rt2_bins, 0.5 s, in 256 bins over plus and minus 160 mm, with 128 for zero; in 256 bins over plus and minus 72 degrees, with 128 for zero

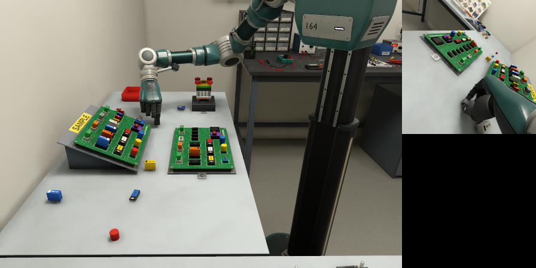R 333 -453 22, 0 0 -100, 47 88 0, 0, tips 15 37 124, 16 59 125, 7 44 72, -9 40 64, -21 40 57. Base. Camera 876 420 456, -59 -68 -44, -76 65 1

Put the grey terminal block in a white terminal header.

0 128 131 151 128 128 124 255 128 128 128 128 128 128 128 128 124 128 128 124 128 128 126 128 128 128
